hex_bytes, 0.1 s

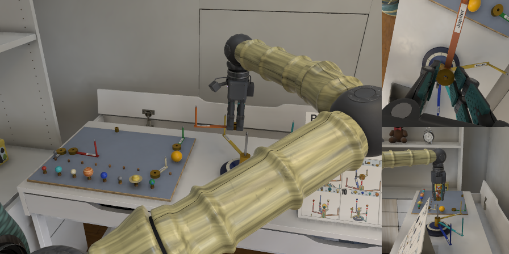R 139 474 949, 0 100 0, 12 0 99, 30. Camera 669, 0 46 89, 100 0 0

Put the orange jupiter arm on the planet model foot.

7BE7F17E67FC80C7F8FFA
